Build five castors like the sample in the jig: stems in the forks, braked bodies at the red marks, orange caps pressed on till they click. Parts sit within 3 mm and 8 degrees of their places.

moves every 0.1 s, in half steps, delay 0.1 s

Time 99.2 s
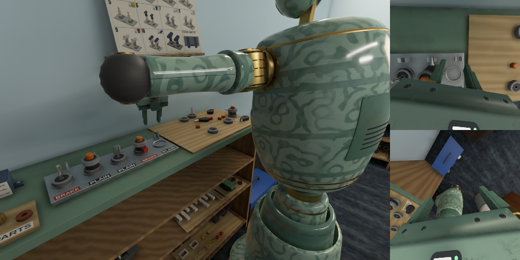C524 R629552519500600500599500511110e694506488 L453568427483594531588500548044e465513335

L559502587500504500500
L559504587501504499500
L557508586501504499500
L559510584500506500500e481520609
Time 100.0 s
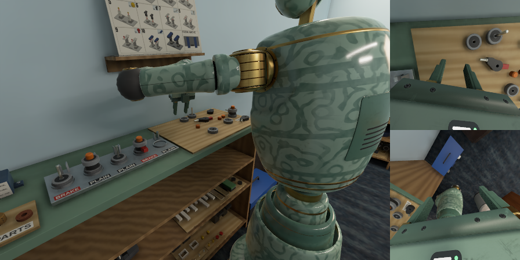C524 R629552519500600500599500511110e694506488 L479572465485594531590500543044e452523381

L559512584501506499500
L557514586
L552514586500504500500
L526510588500504500500
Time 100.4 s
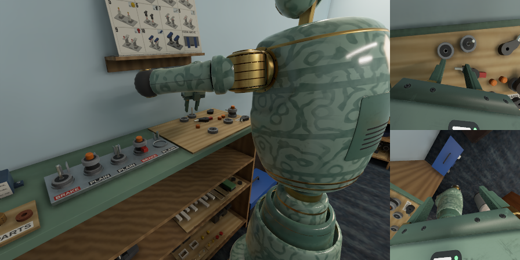C524 R629552519500600500599500511110e694506488 L492574484486594531592500540044e457526404

L498508587
L479516562503502500500
L476522533
L484516512
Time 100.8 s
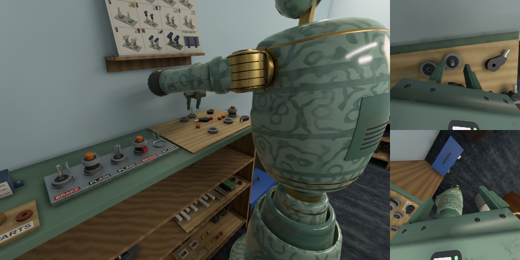C524 R629552519500600500599500511110e694506488 L492578500487594531592500538044e465529418

hold
hold
hold
hold
L499508499
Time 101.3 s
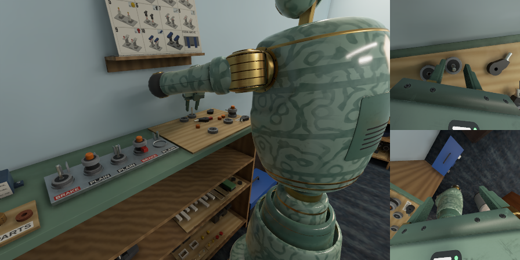C524 R629552519500600500599500511110e694506488 L491579501487594532592500538044e465530418

L498518496
L500518497
L501512499
hold
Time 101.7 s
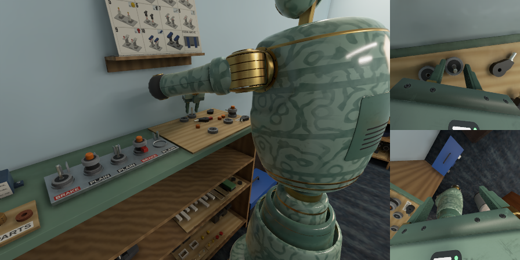C524 R629552519500600500599500511110e694506488 L491582501487594532592500538044e465532418

hold
L499498499500500500460
L499498499500500500460
L500498500500500500468
